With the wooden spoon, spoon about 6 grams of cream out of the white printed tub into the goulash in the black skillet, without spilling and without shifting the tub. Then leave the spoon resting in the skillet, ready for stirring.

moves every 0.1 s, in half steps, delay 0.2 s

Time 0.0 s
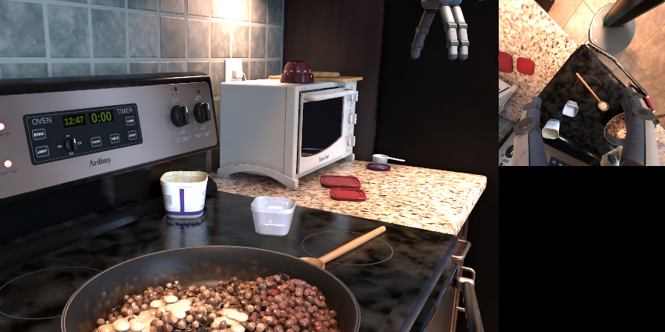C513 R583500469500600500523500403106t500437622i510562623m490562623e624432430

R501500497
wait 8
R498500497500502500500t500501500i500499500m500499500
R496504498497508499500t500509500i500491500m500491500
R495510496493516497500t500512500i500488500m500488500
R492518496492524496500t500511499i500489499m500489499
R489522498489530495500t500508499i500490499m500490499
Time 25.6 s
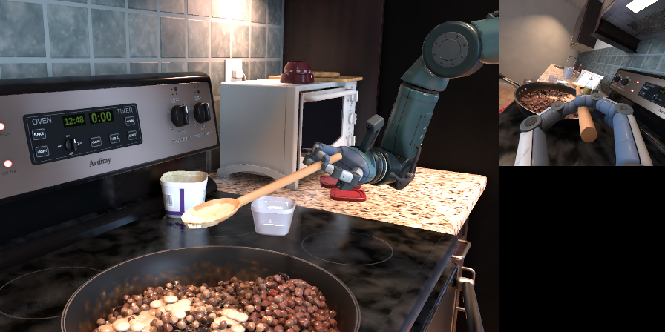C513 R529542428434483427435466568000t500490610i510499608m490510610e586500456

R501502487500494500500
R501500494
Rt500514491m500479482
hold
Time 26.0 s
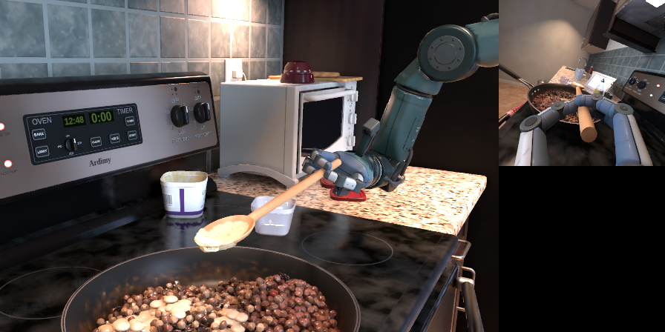C513 R529544424439483422429466562000t500490610i510499608m490510610e585501455

hold
R502492496500502493500
R504486492499506484500
R507480488496508476500
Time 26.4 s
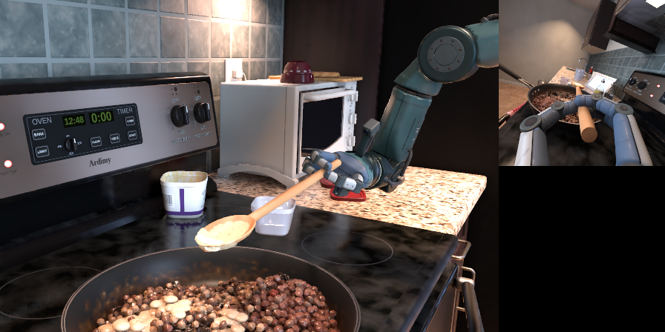C513 R529543424439484422429467562000t500490610i510499608m490510610e585499455

R506474484496510469500
R502466482496514462500
R497458478494518453500
R489454476493520444500
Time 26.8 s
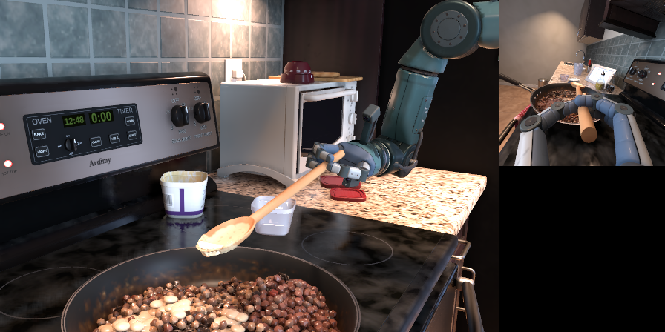C513 R530539422431496427429483568000t500490610i510499608m490510610e585484453

R481452476493522440500
R478454474492526438500
R476458473491530441500
R480460468490538446500
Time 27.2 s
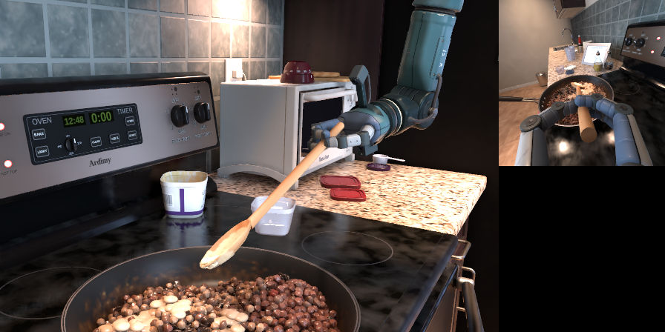C513 R527530417425525439441516579000t500490610i510499608m490510610e587458442

R484462462489544449500
R484464462491546451500
R481468465492544452500
R481474472493540458500
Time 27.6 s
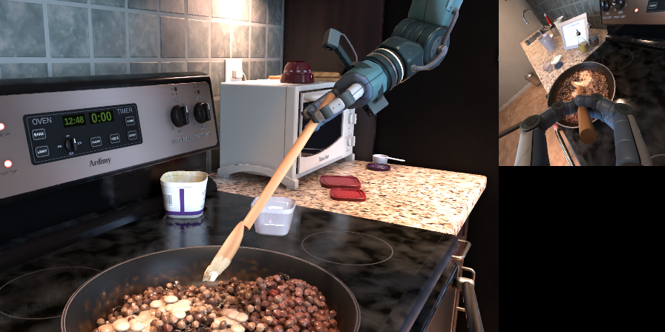C513 R522522410426553459479540589000t500490610i510499608m490510610e594440426

R479480480493534466500
R478484486494530470500
R479486490496526476500
R482488491496520481500
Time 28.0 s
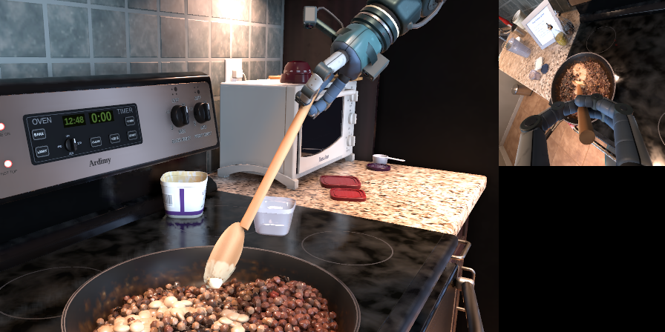C513 R517517405437574477520545587000t500490610i510499608m490510610e595435417

R490492492497516485500
R497496495499510491500
hold
hold
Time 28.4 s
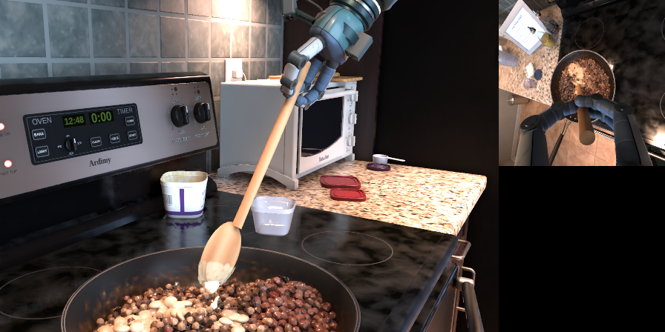C513 R514515403443580482534543583000t500490610i510499608m490510610e591433409

R504498502500502500500
hold
R502500499
hold
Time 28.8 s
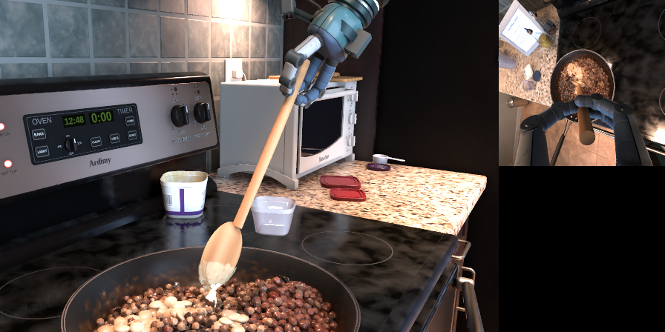C513 R514515403443580483536543583000t500490610i510499608m490510610e591433409

hold
hold
hold
hold
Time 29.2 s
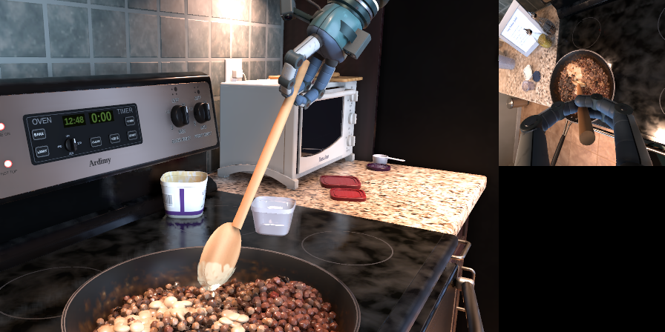C513 R514515403443581483536543583000t500490610i510499608m490510610e591433409

Rt500514490m500479483
R504498502
hold
hold
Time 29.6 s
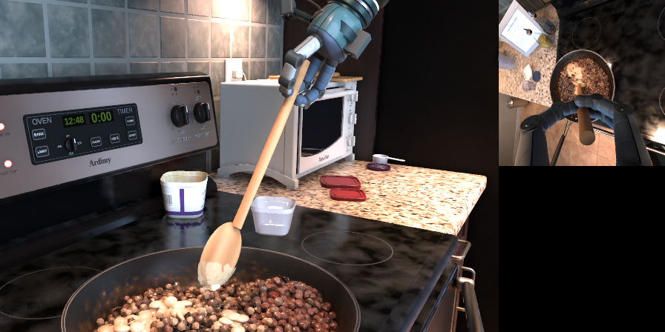C513 R514515403443581483536543583000t500490610i510499608m490510610e591433409

hold
hold
hold
hold
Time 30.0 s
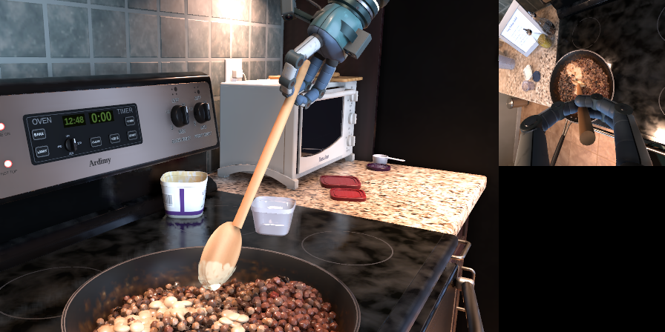C513 R514515404443581483536543583000t500490610i510499608m490510610e591433409

hold
hold
hold
hold
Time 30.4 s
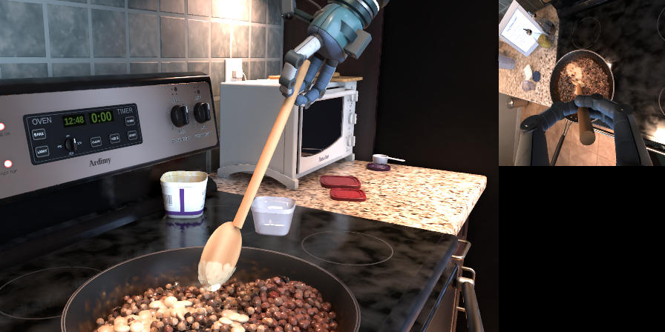C513 R514515404443581483536543583000t500490610i510499608m490510610e591433409

hold
hold
hold
hold
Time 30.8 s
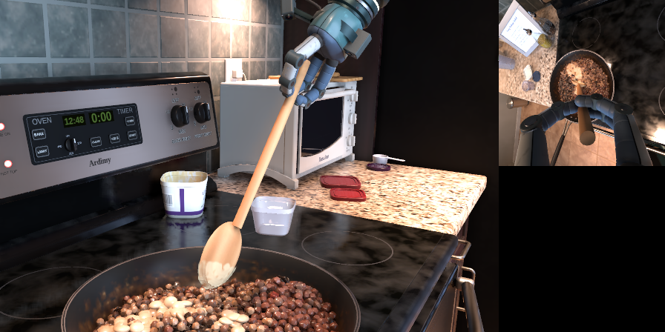C513 R514515404443581483536543583000t500490610i510499608m490510610e591433409

hold
hold
hold
hold
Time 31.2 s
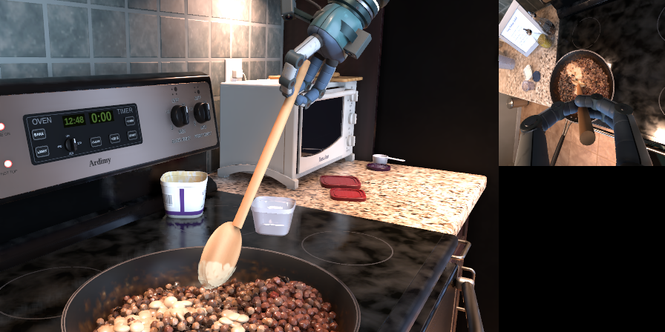C513 R514515404443581483536543583000t500490610i510499608m490510610e591433409

hold
Rt500514489i500501500
hold
hold
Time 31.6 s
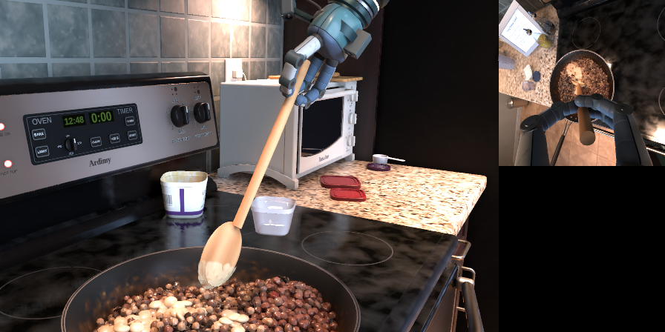C513 R514515404443581483536543583000t500490610i510499608m490510610e591433409

hold
hold
hold
hold
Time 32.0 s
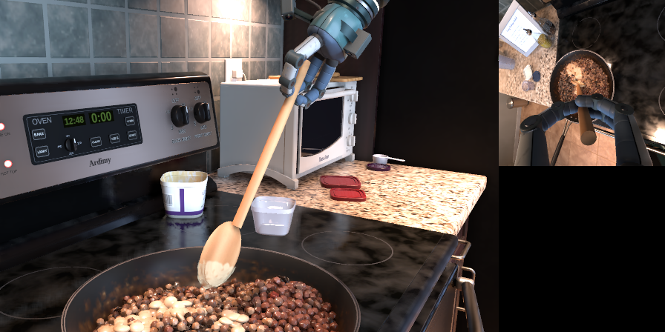C513 R514515404443581483536543583000t500490610i510499608m490510610e591433409

hold
hold
hold
hold
